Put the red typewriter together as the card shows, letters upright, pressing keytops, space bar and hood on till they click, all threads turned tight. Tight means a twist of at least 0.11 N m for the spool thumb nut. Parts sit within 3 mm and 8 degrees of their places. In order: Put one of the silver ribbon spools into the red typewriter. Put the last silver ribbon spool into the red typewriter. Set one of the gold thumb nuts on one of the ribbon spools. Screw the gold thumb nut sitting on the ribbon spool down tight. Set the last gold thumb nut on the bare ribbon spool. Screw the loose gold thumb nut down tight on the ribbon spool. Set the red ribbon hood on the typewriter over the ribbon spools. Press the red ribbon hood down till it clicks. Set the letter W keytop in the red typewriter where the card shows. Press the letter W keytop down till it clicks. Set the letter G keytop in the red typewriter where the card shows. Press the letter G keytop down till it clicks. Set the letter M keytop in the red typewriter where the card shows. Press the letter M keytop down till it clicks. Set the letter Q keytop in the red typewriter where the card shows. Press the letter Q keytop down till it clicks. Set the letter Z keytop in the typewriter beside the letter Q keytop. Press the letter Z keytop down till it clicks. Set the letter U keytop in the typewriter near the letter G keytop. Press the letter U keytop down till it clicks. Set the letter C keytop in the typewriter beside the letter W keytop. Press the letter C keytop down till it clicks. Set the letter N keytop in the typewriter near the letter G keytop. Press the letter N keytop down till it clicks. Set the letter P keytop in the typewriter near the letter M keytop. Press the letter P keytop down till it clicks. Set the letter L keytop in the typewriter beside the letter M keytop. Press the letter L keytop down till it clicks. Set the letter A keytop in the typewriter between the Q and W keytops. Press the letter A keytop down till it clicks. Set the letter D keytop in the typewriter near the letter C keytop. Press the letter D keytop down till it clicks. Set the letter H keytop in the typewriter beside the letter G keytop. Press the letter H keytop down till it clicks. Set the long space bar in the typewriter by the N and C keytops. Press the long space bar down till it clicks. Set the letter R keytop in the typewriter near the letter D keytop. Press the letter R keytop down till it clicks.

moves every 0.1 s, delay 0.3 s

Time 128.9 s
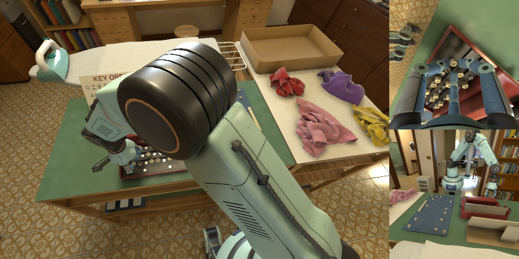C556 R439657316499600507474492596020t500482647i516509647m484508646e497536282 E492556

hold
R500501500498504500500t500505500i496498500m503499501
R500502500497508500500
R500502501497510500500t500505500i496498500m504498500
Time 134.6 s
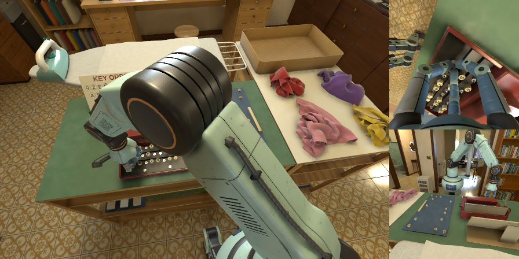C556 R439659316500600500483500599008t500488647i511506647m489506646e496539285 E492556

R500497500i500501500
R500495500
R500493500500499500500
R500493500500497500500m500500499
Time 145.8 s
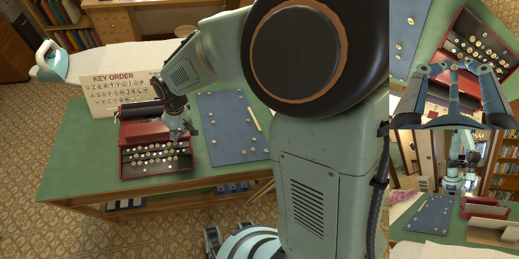C556 R481637335499600506403501474013t500486646i514508647m487507647e525519282 E492556

R463505489501489500500
R469514492501490500500
R475523494500490500500
R485525497500491500500
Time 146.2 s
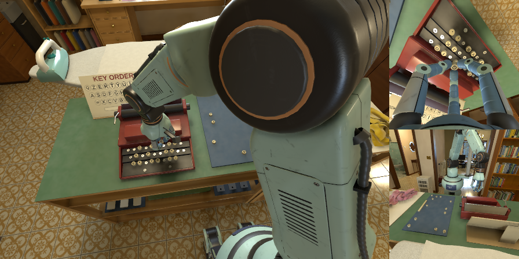C556 R465639328499600506409502459013t500486646i514508647m487507647e517522281 E492556

R494523499501494500500
R498517500501496500500t500501500i498497499m503500499
R500510500
R500504500
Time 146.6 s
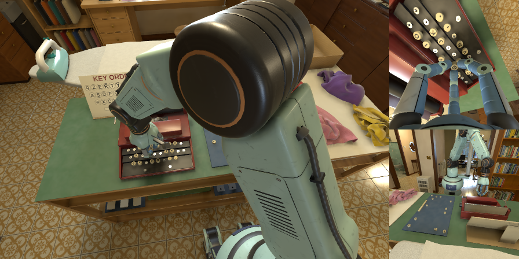C556 R458649326499600507415503448013t500486646i514508647m487507647e510528284 E492556

R500501500
Rt500502499i497499499m501498499
hold
R500501500
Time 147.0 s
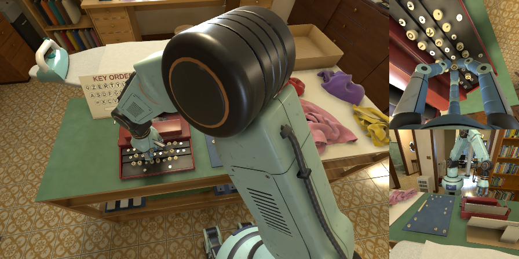C556 R457652326499600507416503446013t500486647i514507647m488508646e509529285 E492556

R501505501499501500500
R502510502498501500500
R502511502498501500500
R502509502498502500500
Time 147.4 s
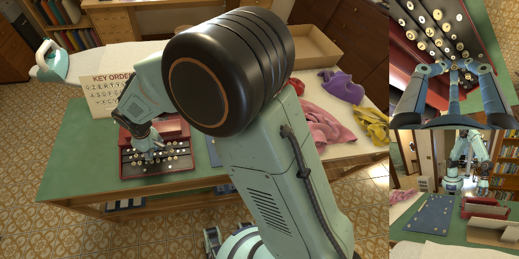C556 R458652326499600507415503447013t500486647i514507647m488507646e508529286 E492556

R502506501
R501505501
R500503500499500500500
hold
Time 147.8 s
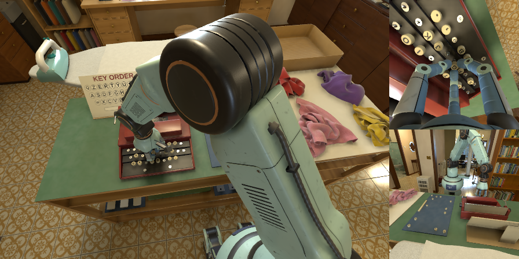C556 R458656327499600504414502448013t500486647i514507647m488507646e507532288 E492556

hold
R500499500i498500499
R500499500500501500500t500501500i499500500m500499500
Rt500499500i501500500m499501500
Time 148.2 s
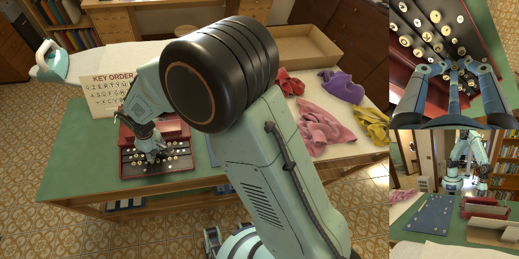C556 R458657327499600503414501448013t500486647i514507647m488507646e507532288 E492556

R500499500t500497500i503501500m497502500
R500496500501499500500
R500494499502498500500t500497500i501501500
R501494499502498500500
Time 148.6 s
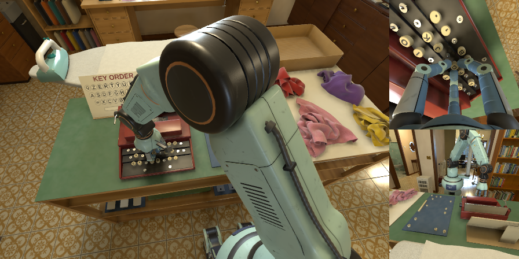C556 R458657327500600503414501449016t500484647i515508647m486508646e507532288 E492556

R501495499t500499500
R500497499501499501500
R500498499502498501500
hold
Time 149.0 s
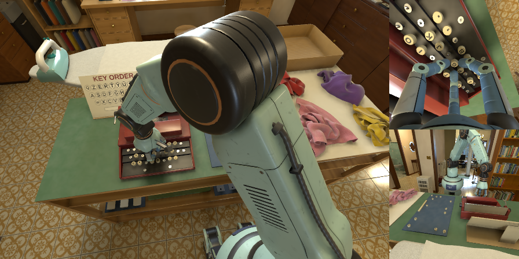C556 R459654327499600506415502447020t500482647i516509647m485509646e508530287 E492556

R500500500
hold
hold
R500501501501498500500t500506500i495497500m504498500
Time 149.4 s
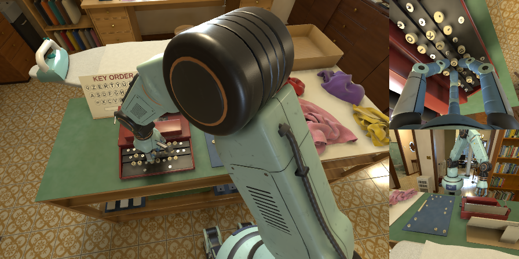C556 R459654326498600507416503446020t500482647i516509647m484509646e509529286 E492556

R500501501502496500500
R500501501503496499500t500506500i495497500m504498500
R499500501503496499500t500506500i495497500m504497500
R499501502503495500500t500506500i495497500m504497500
R500501502503496500500t500506500i494497500m504497500
